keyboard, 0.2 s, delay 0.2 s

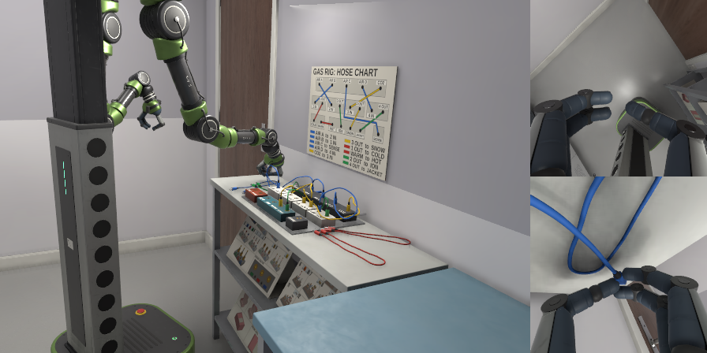R 26 455 1850, -24 78 58, -94 -33 6, 0, tips 0 -8 126, 12 13 131, -12 0 128. L -539 276 1966, -17 94 30, 94 24 -23, 16, tips 0 17 130, 12 -16 131, -12 -16 130. Base. Camera 1334, 1 24 97, 100 -3 0

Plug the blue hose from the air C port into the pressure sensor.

-
